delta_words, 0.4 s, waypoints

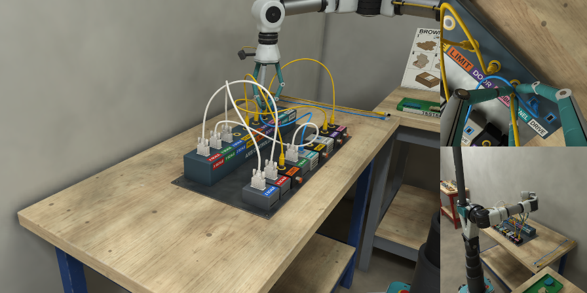R 147 413 1238, 0 100 0, 34 0 94, 7, tips 0 -8 199, 10 5 199, -8 6 198. Base. Camera 532, 0 41 91, 100 0 0

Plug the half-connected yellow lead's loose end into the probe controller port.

R down 23 away 1 tipaway 0 close 1t500516494i479489491m519488492 B500500500
